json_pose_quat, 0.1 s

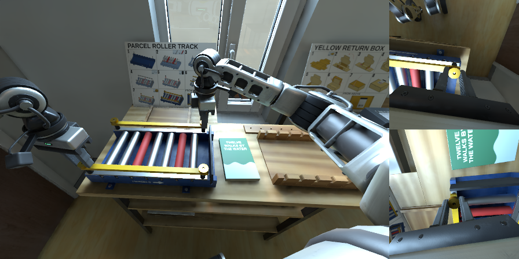R 498 -175 100, 0 0 -100, -98 20 0, 25. L 433 209 101, 1 -1 -100, 44 90 0, 25. Base. Head -17 44. Camera 120 -25 448, 69 -21 -69, -29 -96 0
{"right": {"position": [0.498, -0.175, 0.100], "rotation": [0.001, -0.631, 0.776, 0.000], "gripper": 0.025}, "left": {"position": [0.433, 0.209, 0.101], "rotation": [0.003, 0.225, 0.974, -0.003], "gripper": 0.025}, "base": [0.000, 0.000, 0.000], "head": [-0.296, 0.760]}

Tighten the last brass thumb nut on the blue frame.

{"right": {"position": [0.498, -0.175, 0.101], "rotation": [0.001, -0.528, 0.849, 0.000], "gripper": 0.017}, "left": {"position": [0.431, 0.212, 0.102], "rotation": [-0.001, 0.346, 0.938, 0.002], "gripper": 0.017}, "head": [-0.297, 0.760]}
